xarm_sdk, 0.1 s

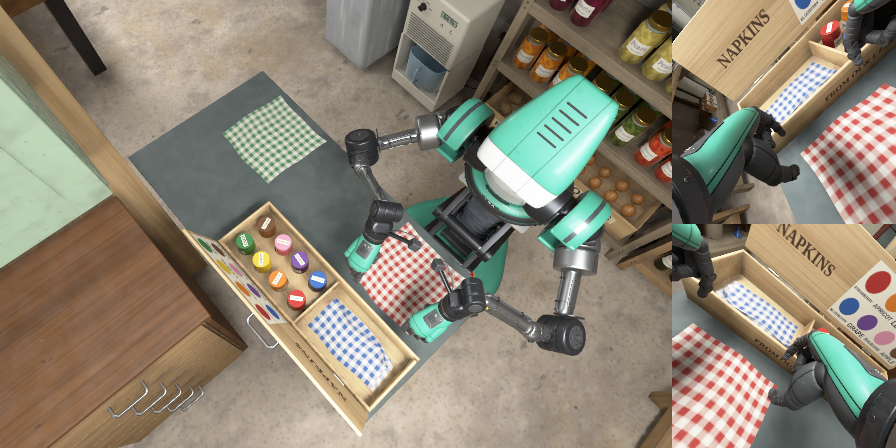R 592 -104 111, -9 9 -99, 99 12 -8, 33, tips 15 13 124, 15 80 125, 7 44 75, -10 41 66, -21 39 60. L 593 88 111, -8 -3 -100, -98 19 8, 34, tips 15 -13 125, 15 -80 126, 7 -44 74, -10 -41 66, -22 -40 59. Base. Camera 915 39 1264, -29 -24 -93, -73 68 5
right.set_servo_cartesian([592.0, -103.9, 111.1, -175.5, -5.8, 96.4])
right.set_gripper_position(296)
right.move_thumb(14.8, 13.4, 124.4)
right.move_index(15.3, 80.1, 125.3)
right.move_middle(6.6, 43.6, 74.5)
right.move_ring(-10.0, 40.5, 66.0)
right.move_little(-21.3, 39.2, 59.7)
left.set_servo_cartesian([592.6, 88.0, 110.8, 175.5, -2.4, -101.1])
left.set_gripper_position(297)
left.move_thumb(14.7, -13.3, 124.6)
left.move_index(15.0, -80.0, 125.8)
left.move_middle(6.7, -43.6, 73.8)
left.move_ring(-9.7, -40.5, 65.8)
left.move_little(-21.5, -39.5, 59.1)
base.move(0.0, 0.0, 0.0)

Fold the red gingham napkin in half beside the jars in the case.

right.set_servo_cartesian([548.5, -107.6, 101.9, -177.1, -6.8, 94.0])
right.set_gripper_position(297)
right.move_thumb(14.9, 13.4, 124.4)
right.move_index(14.5, 80.4, 125.2)
right.move_middle(6.6, 43.6, 74.6)
right.move_little(-21.1, 39.2, 59.5)
left.set_servo_cartesian([549.6, 83.2, 100.1, 176.9, -4.3, -98.2])
left.set_gripper_position(298)
left.move_thumb(14.8, -13.9, 124.5)
left.move_index(15.0, -79.7, 125.8)
left.move_middle(6.6, -43.6, 73.1)
left.move_ring(-9.7, -40.5, 65.7)
left.move_little(-21.1, -39.6, 58.7)
